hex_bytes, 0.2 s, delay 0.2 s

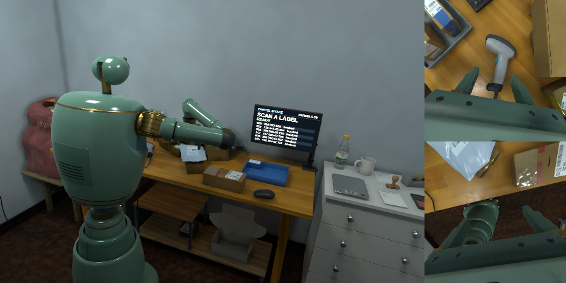R -93 557 1341, 0 100 0, 93 1 -36, 110. L -382 661 1670, -27 87 41, 95 18 25, 66. Base. Camera 786, 2 37 93, 100 -6 0

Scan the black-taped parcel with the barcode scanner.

8008008008008008000007E8832894800800800666800800800
